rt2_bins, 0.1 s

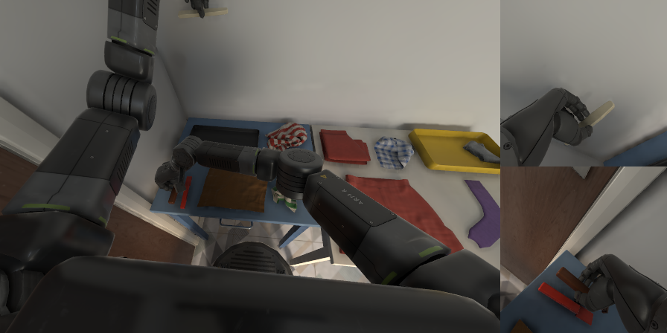R 331 314 810, -1 3 -100, -14 99 3, 15, tips 16 31 124, 21 62 125, 4 61 125, -12 59 122, -28 59 109. L 689 194 1231, 26 0 -97, -97 0 -26, 16, tips 14 -30 124, 21 -61 125, 4 -60 125, -13 -55 121, -28 -58 109. Base. Head 5 55. Camera 82 9 1377, 54 5 -84, 9 -100 0

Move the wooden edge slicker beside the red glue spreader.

0 127 129 126 131 127 127 253 128 128 128 128 128 128 128 128 128 128 128 128 128 128 128 128 128 128 128 128 128 253 128 128 128 128 128 128 128 128 128 128 128 128 128 128 128 128 128 128 128 128
